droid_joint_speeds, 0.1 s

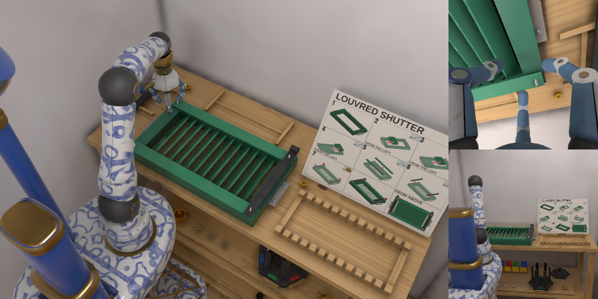R joints -12 18 10 98 -4 64 -17, 480 153 105, 1 0 -100, 76 65 0, 61, tips 0 -38 147, 33 19 147, -33 19 146. Torso joints 458. Base. Camera -328 -629 1220, 51 36 -78, 54 -84 -3

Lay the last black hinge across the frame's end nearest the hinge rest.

[-0.29, 0.40, 0.30, -0.56, -0.24, 0.22, -0.60, 0.58, 0.000, 0.000, 0.000, 0.000, 0.000, 0.000, 0.000, 0.000, 0.000, 0.000, 0.000, 0.000, 0.00]
